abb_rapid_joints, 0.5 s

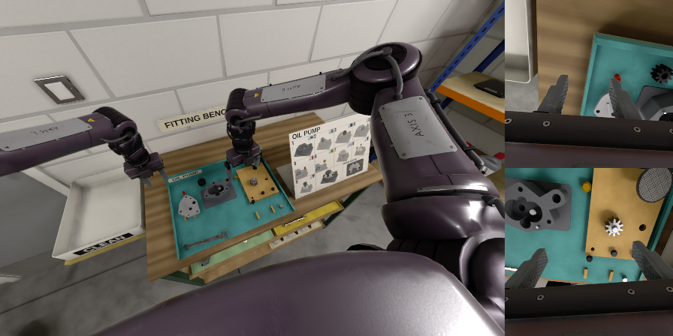R joints 105 22 -119 89 -66 15 139, 515 -102 959, -2 3 -100, 30 -95 -3, 110. L joints 101 29 -125 71 -63 18 -35, 587 234 929, 0 -1 -100, 19 -98 1, 52. Torso joints 785. Base. Camera 129 -21 1488, 58 -18 -79, -29 -96 0
T_ROB_R: MoveAbsJ [104.5,22.3,-119.2,88.9,-65.5,15.2,139.0], vmax, fine, tool0;
T_ROB_R: g_MoveTo 110.0;
T_ROB_L: MoveAbsJ [100.7,28.6,-125.4,71.3,-63.3,18.1,-34.9], vmax, fine, tool0;
T_ROB_L: g_MoveTo 52.2;
Set_torso [785.2];
Set_base [0.0,0.0,0.0];

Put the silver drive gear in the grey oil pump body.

T_ROB_R: MoveAbsJ [106.4,21.1,-121.2,88.6,-65.1,15.7,139.1], vmax, fine, tool0;
T_ROB_L: MoveAbsJ [100.9,28.6,-125.3,71.4,-63.5,18.2,-34.9], vmax, fine, tool0;
Set_torso [783.6];
Set_base [-0.1,0.2,0.0];
